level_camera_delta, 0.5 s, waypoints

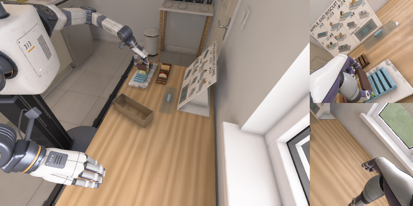R -200 483 160, 0 100 0, 100 0 4, 96, tips 15 -12 123, 21 106 124, 4 106 125, -13 107 122, -28 104 102. L -66 618 890, 0 100 0, -96 0 27, 39, tips 15 -10 124, 15 -83 125, 6 -45 63, -10 -42 56, -22 -42 51. Base. Camera 732, 2 74 67, 100 -3 0

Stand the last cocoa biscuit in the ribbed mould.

R501500500500500500500 L495533498500500501485t500486499i501513499m500500500r500498499l500500500
